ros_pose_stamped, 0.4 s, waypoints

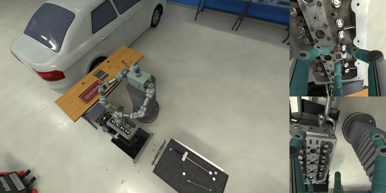R 509 -152 1031, -12 8 -99, -96 24 14, 142, tips 0 -81 147, 70 41 147, -70 40 147. L 611 72 982, 17 0 -99, 93 34 16, 44, tips 0 30 147, 26 -15 146, -25 -15 147. Base. Camera 743 726 2515, -36 -34 -87, -57 82 -9
right_pose: {position: {x: 0.5091, y: -0.1520, z: 1.0308}, orientation: {x: 0.612, y: -0.788, z: -0.070, w: 0.025}}
right_gripper: {position: 0.1421}
right_thumb: {thumb_x: 0.0000, thumb_y: -0.0809, thumb_z: 0.1467}
right_index: {index_x: 0.0699, index_y: 0.0406, index_z: 0.1470}
right_middle: {middle_x: -0.0702, middle_y: 0.0402, middle_z: 0.1469}
left_pose: {position: {x: 0.6110, y: 0.0722, z: 0.9816}, orientation: {x: 0.571, y: 0.817, z: 0.050, w: 0.070}}
left_gripper: {position: 0.0436}
left_thumb: {thumb_x: 0.0000, thumb_y: 0.0304, thumb_z: 0.1466}
left_index: {index_x: 0.0256, index_y: -0.0149, index_z: 0.1464}
left_middle: {middle_x: -0.0254, middle_y: -0.0147, middle_z: 0.1467}
base: {forward: 0.0000, left: 0.0000, turn_left: 0.000}

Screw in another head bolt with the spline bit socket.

right_pose: {position: {x: 0.5090, y: -0.1523, z: 1.0310}, orientation: {x: 0.613, y: -0.787, z: -0.069, w: 0.026}}
right_thumb: {thumb_x: 0.0000, thumb_y: -0.0820, thumb_z: 0.1461}
right_index: {index_x: 0.0705, index_y: 0.0406, index_z: 0.1469}
right_middle: {middle_x: -0.0708, middle_y: 0.0409, middle_z: 0.1468}
left_pose: {position: {x: 0.6132, y: 0.0740, z: 0.9758}, orientation: {x: 0.572, y: 0.815, z: 0.047, w: 0.073}}
left_gripper: {position: 0.0442}
left_thumb: {thumb_x: 0.0000, thumb_y: 0.0306, thumb_z: 0.1467}
left_index: {index_x: 0.0260, index_y: -0.0150, index_z: 0.1465}
left_middle: {middle_x: -0.0257, middle_y: -0.0149, middle_z: 0.1468}
base: {forward: 0.0003, left: 0.0000, turn_left: 0.000}
